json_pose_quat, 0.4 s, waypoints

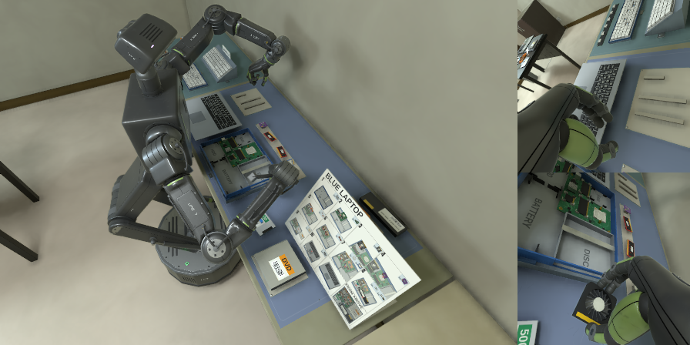R 387 -227 880, -1 -2 -100, 9 100 -2, 49, tips 15 14 124, 24 78 126, 6 78 126, -10 43 56, -22 42 51. L 428 297 990, 0 -1 -100, 86 -51 0, 25, tips 15 -26 124, 23 -67 126, 7 -67 125, -10 -41 66, -21 -40 59. Base. Camera 225 -848 1737, 10 63 -77, 98 -19 -2
{"right": {"position": [0.387, -0.227, 0.880], "rotation": [0.003, -0.044, -0.999, 0.009], "gripper": 0.049, "thumb": [0.015, 0.014, 0.124], "index": [0.024, 0.078, 0.126], "middle": [0.006, 0.078, 0.126], "ring": [-0.010, 0.043, 0.056], "little": [-0.022, 0.042, 0.051]}, "left": {"position": [0.428, 0.297, 0.990], "rotation": [0.004, 0.870, 0.493, -0.005], "gripper": 0.025, "thumb": [0.015, -0.026, 0.124], "index": [0.023, -0.067, 0.126], "middle": [0.007, -0.067, 0.125], "ring": [-0.010, -0.041, 0.066], "little": [-0.021, -0.040, 0.059]}, "base": [0.000, 0.000, 0.000]}

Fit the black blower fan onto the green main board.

{"right": {"position": [0.375, -0.175, 0.882], "rotation": [0.004, 0.100, -0.995, 0.005], "gripper": 0.034, "thumb": [0.015, 0.027, 0.123], "index": [0.023, 0.072, 0.125], "middle": [0.006, 0.072, 0.125], "ring": [-0.011, 0.043, 0.056]}, "left": {"ring": [-0.010, -0.041, 0.065], "little": [-0.021, -0.039, 0.059]}}
